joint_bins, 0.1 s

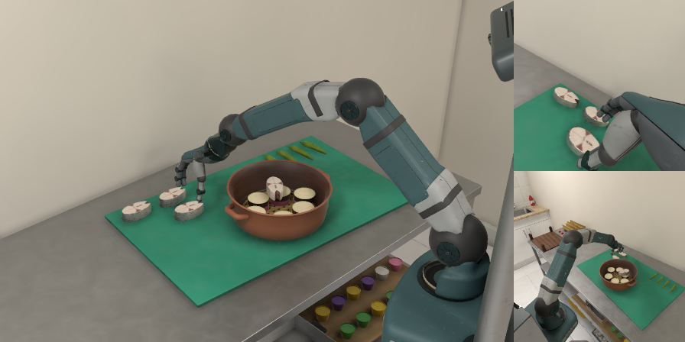R joints 5 39 84 18 23, 748 -31 90, 9 22 -97, 92 -39 -1, 72, tips 15 3 125, 21 90 125, 4 90 125. Torso joints 586. Base. Camera -178 1218 1080, 43 -74 -52, -86 -50 0

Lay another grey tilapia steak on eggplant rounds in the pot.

128 131 128 125 128 192 128 128 128 128 128 128 128 128 128 128 128 128 128
